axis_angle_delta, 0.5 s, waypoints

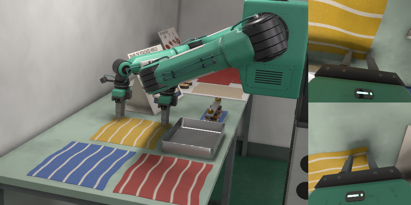R 653 -240 19, 0 1 -100, -1 -100 -1, 43. L 450 -236 16, 0 0 -100, 0 -100 0, 44. Base. Camera 57 1608 614, 23 -94 -26, -97 -25 6

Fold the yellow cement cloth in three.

right position: 0.0 0.0 -0.7; rotation: 0.15 -0.99 -0.02 0.1
left position: 0.1 0.1 -0.7; rotation: -0.80 -0.59 0.09 0.1
base: 0.0 0.0 0.0
